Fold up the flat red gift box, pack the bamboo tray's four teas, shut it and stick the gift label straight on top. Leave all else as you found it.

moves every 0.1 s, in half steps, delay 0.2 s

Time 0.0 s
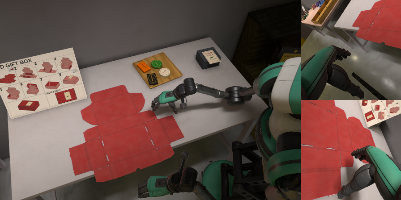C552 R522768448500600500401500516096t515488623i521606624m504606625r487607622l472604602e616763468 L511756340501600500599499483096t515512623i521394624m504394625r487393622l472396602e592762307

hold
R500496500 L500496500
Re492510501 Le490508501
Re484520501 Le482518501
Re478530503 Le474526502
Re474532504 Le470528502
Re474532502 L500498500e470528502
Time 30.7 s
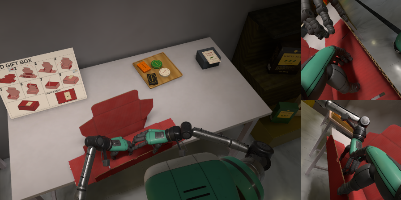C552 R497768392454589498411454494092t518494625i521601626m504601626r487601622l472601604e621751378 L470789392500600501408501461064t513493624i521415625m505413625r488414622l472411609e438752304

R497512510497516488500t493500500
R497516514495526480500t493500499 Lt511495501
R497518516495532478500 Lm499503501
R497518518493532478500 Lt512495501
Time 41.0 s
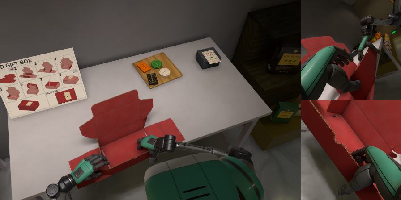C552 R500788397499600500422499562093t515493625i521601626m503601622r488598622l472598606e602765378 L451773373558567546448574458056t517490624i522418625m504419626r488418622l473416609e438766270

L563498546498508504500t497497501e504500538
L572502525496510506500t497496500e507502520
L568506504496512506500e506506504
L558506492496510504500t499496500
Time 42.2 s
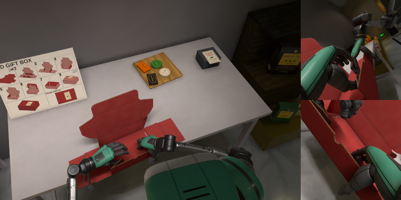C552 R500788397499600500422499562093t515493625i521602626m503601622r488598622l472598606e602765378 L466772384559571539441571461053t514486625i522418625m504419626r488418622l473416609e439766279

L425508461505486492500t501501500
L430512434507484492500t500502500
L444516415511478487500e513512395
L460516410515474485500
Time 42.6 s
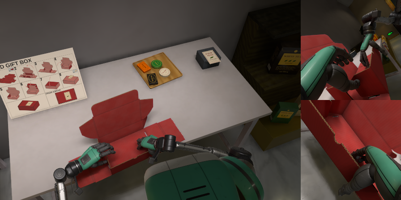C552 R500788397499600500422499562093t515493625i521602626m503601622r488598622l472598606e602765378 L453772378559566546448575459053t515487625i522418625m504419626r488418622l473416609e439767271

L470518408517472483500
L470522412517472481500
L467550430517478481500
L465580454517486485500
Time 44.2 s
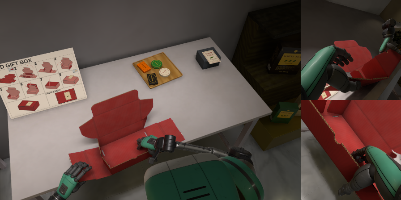C552 R500788397499600500422499562094t515493625i521602625m503602622r488598622l472598606e602765378 L436771365558538572476592470057t516491625i522418625m504419626r488418622l473416609e446772261

L552456555500514498500e491496541
L560468558500510500500t498496500e497498540
L562482558500508500500t498496499e505502540
L557496552500508500500t499499500i499503500m500503500r500503500l500503500e511504539
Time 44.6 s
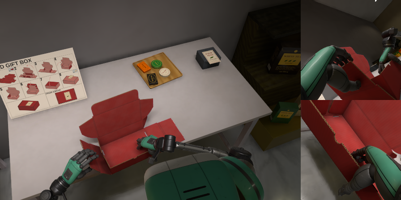C552 R500788397499600500422499562094t515493625i521602625m503602622r488598622l472598606e602765378 L446760375566538564473592473056t516489625i522418625m504419626r488418622l473416609e444771269

L536508534498506502500t500501500i499505500m500505500r500505500l500505500
L511514515494504504500i500505500m500506500r500505500l500505500
L500518506492502507500i500505500m500506500r500505500l500505500
L498522506492500507500t500497500i500502500m500501500r500505500l500504500
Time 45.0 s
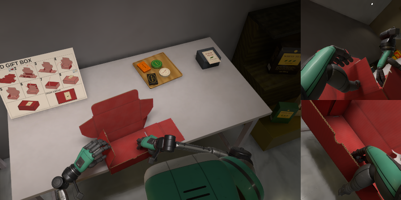C552 R500788397499600500422499562094t515493625i521602625m503602622r488598622l472598606e602765378 L455758382568540561470592474051t515489624i521422625m504422626r488421622l473419609e444771274

L498522504494500506500t501484498i500509499m500505499
L498522504494502506500t502472493i500516496m500509497
L498516506t502470491i500518495m500510497l500501500
L500508506498500500500t500508502i500494501m500497501
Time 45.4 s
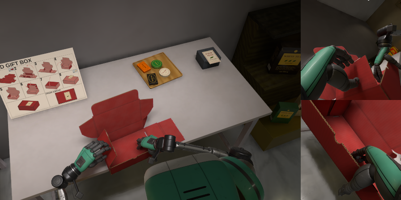C552 R500788397499600500422499562094t515493625i521602625m503602622r488598622l472598606e602765378 L455761382567546558465589470033t515476623i521429625m504428625r488426622l473424609e443770274

Li500486504
Li500483504
Lt499514503i500495501
L498508506498500502500t500513502
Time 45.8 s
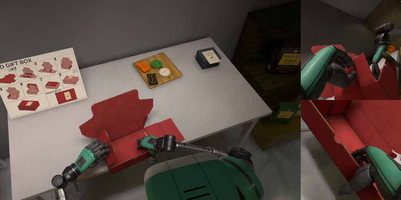C552 R500788397499600500422499562094t515493625i521602625m503602622r488598622l472598606e602765378 L455762382567547558464588469027t515470622i521428625m504428625r488427622l473425609e443770274

L488508505489502511500t500520502i500497500m500494500r500494500l500494500
L478508503479504521500t501524501i500493500m500491500r500491500
L470510500476504526500l500494500
L468512498478504525500t500502500i500496500l500496500
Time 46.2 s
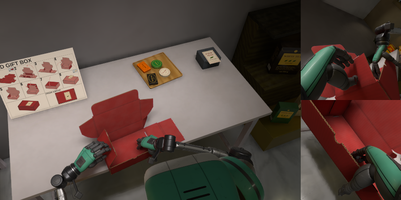C552 R500788397499600500422499562094t515493625i521602625m503602622r488598622l472598606e602765378 L454763381565553555460585466046t514485625i521423626m504424625r488424622l473421609e439767274

L468530496491504509500t500494500i500498499l500497500
L472546496505504492500
L499548508513504483500
L525534522509504489500t500498500
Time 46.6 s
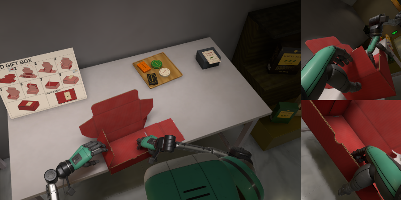C552 R500788397499600500422499562094t515493625i521602625m503602622r488598622l472598606e602765378 L448767380560565547449576459058t515491625i521417625m504418625r488418622l473416609e437764275

L534522528496504504500e503500516
L526514524483504521500i500500501
L517508519478504529500i500500501
L511508517476502532500
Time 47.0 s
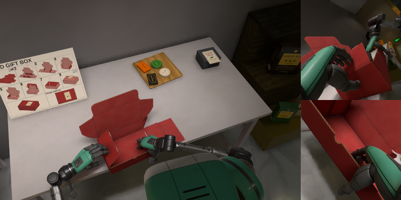C552 R500788397499600500422499562094t515493625i521602625m503602622r488598622l472598606e602765378 L452772383563562547451578463055t515489625i521418625m504419625r488418622l473416609e438765279

L511512515474502532500
L509516513474504534500
L509518513474504534500
L507518514476504532500t500499500i500502500r500502500l500502500
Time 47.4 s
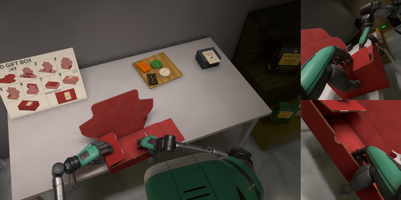C552 R500788397499600500422499562094t515493625i521602625m503602622r488598622l472598606e602765378 L454774384548581534434558452055t515488625i521418626m504418625r488418622l473416609e433759281

L505522512482504525500t500496500i500505500r500505500l500505500
L501526508485506519500r500505500l500505500
L498528506489506515500t500496500i500499500r500505500l500505500
L498526506489506515500t500496500r500499500l500505500
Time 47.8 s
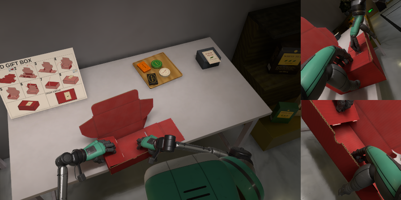C552 R500788397499600500422499562094t515493625i521602625m503602622r488598622l472598606e602765378 L455778385531593520423537448052t515486625i521421626m504418625r488421622l473419609e431754286

L500528506487504517500t500496500l500505500
L500528506485504519500t500495500r500498500l500505500
L498526506485504519500t499495500l500505500
L499524508487506519500t499495500l500501500
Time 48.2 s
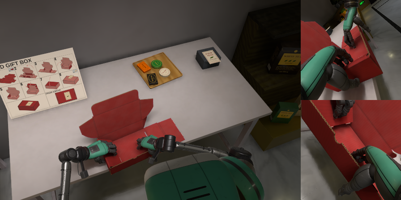C552 R500788397499600500422499562094t515493625i521602625m503602622r488598622l472598606e602765378 L455782386520597512417523449048t516482625i521419626m504418625r488421621l472425609e431752290

L496522506487506519500t500495500l500499500
L496518504489504517500t500495500
L494514504489502515500t500494499i500503500m500502500l500495500
L494512504489502513500t502480494i500512499m500507499r500503500l500496500
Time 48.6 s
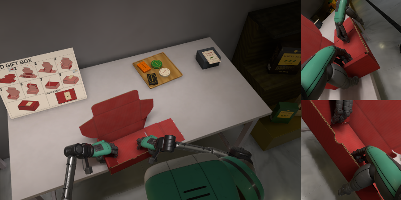C552 R500788397499600500422499562094t515493625i521602625m503602622r488598622l472598606e602765378 L454786386506600503413507451042t515476625i521419626m504418625r488421621l473427609e431750294

L494508504493502510500t504467486i500520496m500511498r500505500
L494504502496504506500t504466484i499520495m500511497r500505500l500501500
L496500504t503468485i499518495m500510498r500505499l500503500
L498498504500502498500i499518496r500505499
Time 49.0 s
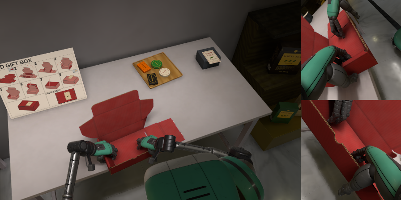C552 R500788397499600500422499562094t515493625i521602625m503602622r488598622l472598606e602765378 L452788385497600497413496452023t516465622i521428625m504426624r488424621l473423609e431748296

L500496504502500496500i500518496m500507499r500504500l500502500
L502496506504500494500t503472486i500517495m500507498r500503500l500502500
L505496508504502494500t503473486m500506498r500503500l500502500
L507494510504502494500t503474487i500513496m500505500r500504500l500502500e496496500
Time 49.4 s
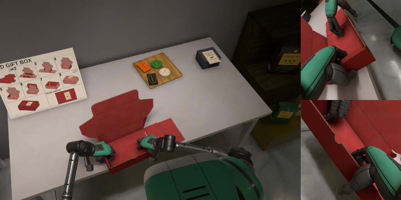C552 R500788397499600500422499562094t515493625i521602625m503602622r488598622l472598606e602765378 L451788384498600497412497452008t516458621i521436624m504433623r488430621l473426609e430748295

L508494507504502494500t503474487m500504500l500502500
L507494508504500494500t503473486i499513496r500503500
L507494508504500494500t503472485i499514495m501505498r500503499l500502500
L507494508504500494500i499515495m501506498r500503499
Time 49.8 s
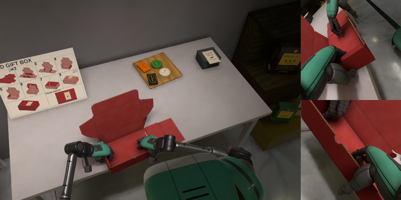C552 R500788397499600500422499563094t515493625i521602625m503602622r488598622l472598606e602765378 L450788384500600499412500453004t516456621i521438624m504437623r488434621l473428609e430748295

L507494508504502494500t503472485r500503500l500502500
L507494508502502494500
L507494508502500494500l499502500
L507494508504500494500m500506497r500503499
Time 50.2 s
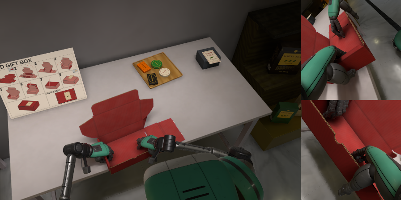C552 R500788397499600500422499563094t515493625i521602625m503602622r488598622l472598606e602765378 L450788384503600501412503453004t516456622i521438624m505437623r488436621l473430609e430748294

L507494508504500494500r500504499l500502500
L507494508504502494500m500507497l500502500
Ll500502500
Ll500502500
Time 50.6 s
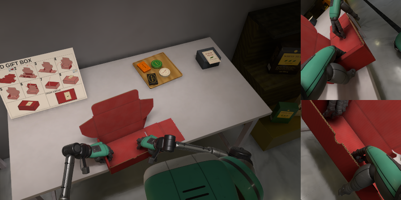C552 R500788397499600500422499563094t515493625i521602625m503602622r488598622l472598606e602765378 L450788384506600501412506452004t516457622i521438624m504437623r487436621l473432609e430749294

Ll500502500
Lr501504499l500502500
L507494508502500496500l500502500
L504492506505500492500t502472485l500502500
L500492504509500483500
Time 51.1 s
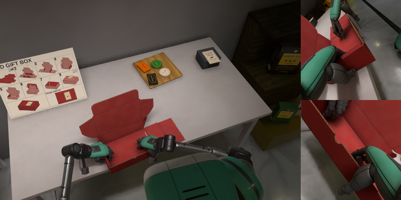C552 R500788397499600500422499563094t515493625i521602625m503602622r488598622l472598606e602765378 L450788384507600502412507453004t516457622i521439624m504437623r488437621l473435609e430749294

L498492504513500479500m500507496
L496490502513498479500t503473486
L496490502513498479500l501503499
L492488503513498477500t502472485i500513494
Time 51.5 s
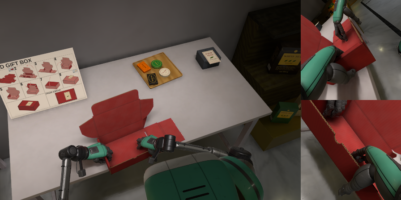C552 R500788397499600500422499562094t515493625i521602625m503602622r488598622l472598606e602765378 L450788384517598507413518454004t516457622i521439624m504438623r488437621l472434609e430751291

Rt500501500 L492490503511496481500l500503500
Rt500503500i500498500m500496503r500504500l500503499 L494490504i500512495r500503499l500502500
Rt500499500i499497501m500496504 Li499511496m500504498
Ri499496501m500495504 Lt501471485
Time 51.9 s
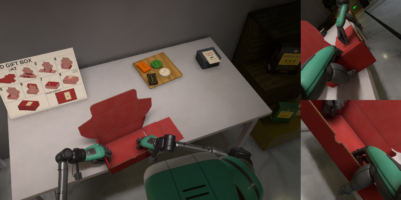C552 R500789397498600500422499562095t515495625i522604625m504605622r488598622l472599605e602765378 L450788384524596511414526456004t516459623i521440624m504439622r488439621l473433609e431753291

Ri499495501m500494505 L496490504506494494500t501470484
R506532496i500495501m501493505 L498492506500494502500l499502500
R506530496i500495501m501492505 L501494508493492514500i500512495
R504530496 L505496508487492523500t501471485m501506497
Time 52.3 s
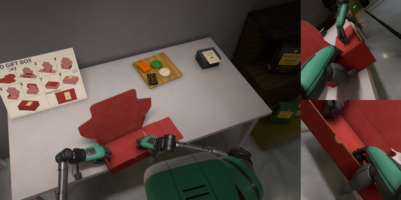C552 R500788397498600500422499562095t515493625i521601625m504605623r487601622l472599605e602765378 L450788384522597509414524456004t516458623i521439624m504439623r488439621l473433609e431752291

R504530496m501491504 L507498508486492527500l500502500
R504530496m501491504 L508500505486494527500t502471485i499515494m500509496r500504498
R504528496i500501500m501490504 L508502505484496527500l500501500
R505528490487500491500i500502500 L506504504489500519500t502470484l500501500
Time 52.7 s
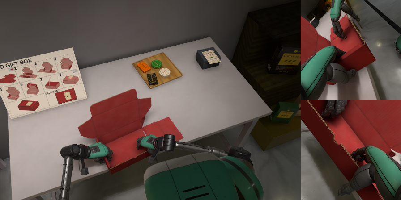C552 R500788398498600500422499562094t515493625i521599626m504604625r487601622l472599605e602765378 L450787384503600500413502451004t515458623i521439624m504438622r488438621l473435609e429749293

R507530482487504491500m501489504 L504504502495504508500m501508497l500501500
R510530475487508491500m501488503 L504504500498508502500i500513495r501502499l500501500
R510530469487508489500 L504504498498510500500
R510528467487508489500m502482503 L506504496498512500500
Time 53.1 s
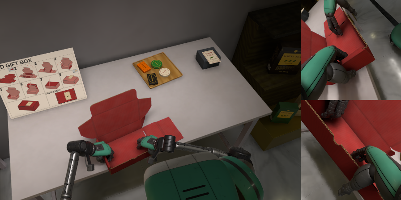C552 R500788396498600500424498565096t515493625i521601626m503608626r487601622l472599605e602765377 L450787384494600496412492453003t515458623i521440624m504439622r488439620l473436609e430747296

R512528465487508491500m503479503 L506504496500512500500
R510528467487508491500m503478502 L506504498500512500500
R508528469487506491500m503478502 L504504498498510498500
R507528478m503477502
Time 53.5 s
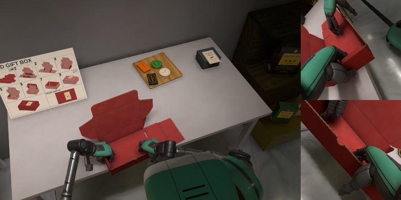C552 R501788391498600500430498571096t515493625i521601626m503607625r487601622l472599605e602767375 L451787383493600496409492460003t516458623i521439624m504439622r488439619l473437609e430747296

Rm503478502
Rm503480502
R505528490487498491500 L500504500
hold
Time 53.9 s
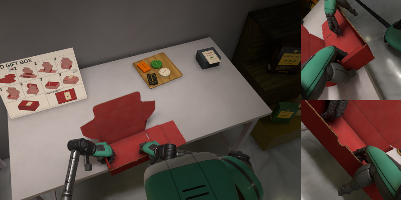C552 R502788390498600500431498573093t515493625i521601626m504601625r487601622l472599605e601768375 L451787383494600496408493462003t516457623i521439624m504439622r488439619l473437609e430747297

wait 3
Rm501482503
R500500502500500500500 L500500502
Lt501470484m500508496r500501500l500501500
hold
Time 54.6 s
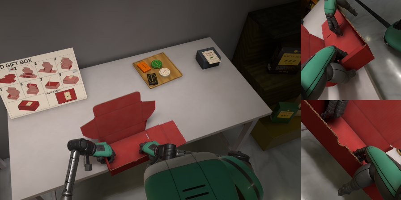C552 R502788390498600500432498573092t515493625i521601626m505600625r487601622l472599605e601768375 L451787383494600496408493462003t516457623i521439624m504439622r488439619l473437609e430747297

Rm499505500
Rm499508500
Rm499511499
R500510496494498496500m499512499
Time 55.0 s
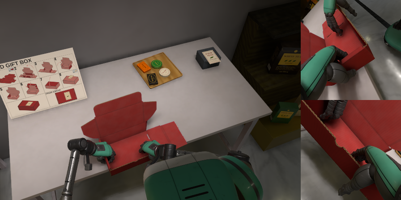C552 R502787390497600501432497574086t515493625i521601626m505587627r487601622l472599605e601768375 L452787383494600496408493462003t516457623i521439624m504439622r488439620l473438609e430747297

R501524490487494491500m499512498 L500498498502500500500
R501528488487494491500m500511499 L500496498
R500500502502502502500m501511500 L500500502500500500500
Rm502510501 Li499516495m501510496l500501500
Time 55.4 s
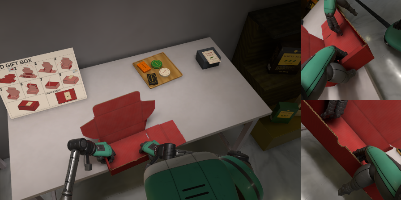C552 R502788390500600498431501573090t515493625i521601626m503596624r487601622l472599605e600768375 L451787383494600496408493462003t516457623i521438624m504439622r488439620l473438609e430747296

L500500504498500500500
R500502498496498498500m500497501
Rm500495501 L500500498
R500500498498498498500
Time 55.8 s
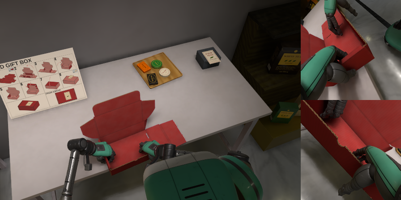C552 R502788390498600500433498574096t515493625i521601626m504606624r487601622l472599605e601768375 L451787383494600496408493462003t516457623i521438625m505439622r488439620l473438609e430746297

R502512494494496494500m500496500 L500498498
R503524488488494493500 L500496496502500500500
R503526488
R503526490m501494502
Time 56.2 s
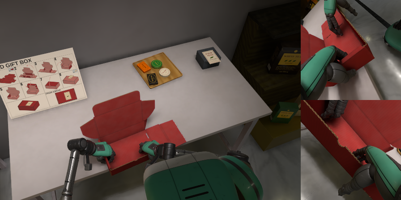C552 R502788390499600498431501573094t515493625i521601626m503604624r487601622l472599605e600768375 L451787383494600496408493462003t516457623i521438625m505439622r488439620l473439609e430747297

R501524492492498493500m502493503 Lt500470484i500517493m500511494l500501500
Rm503492504
Ri501498500m503491504
R502522494m503490505
